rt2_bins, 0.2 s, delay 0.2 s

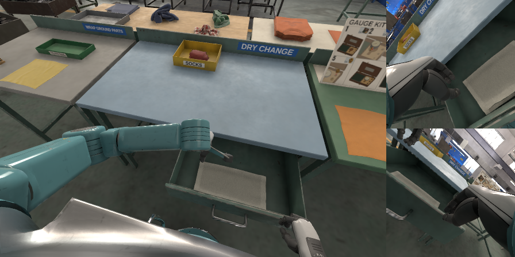R 246 -227 847, 32 8 -95, 95 0 32, 3, tips 15 35 124, 21 54 126, 4 52 125. L 395 53 887, -17 0 -99, -99 0 17, 26, tips 15 -26 124, 21 -67 125, 4 -67 126. Base. Head 15 53. Camera 126 19 1396, 58 16 -80, 26 -97 0

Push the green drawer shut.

0 127 128 128 127 127 127 254 128 130 129 128 128 128 128 128 128 128 128 128 128 128 128 184 128 128 128 128 128 128 128 128 128 128 128 128 128 128
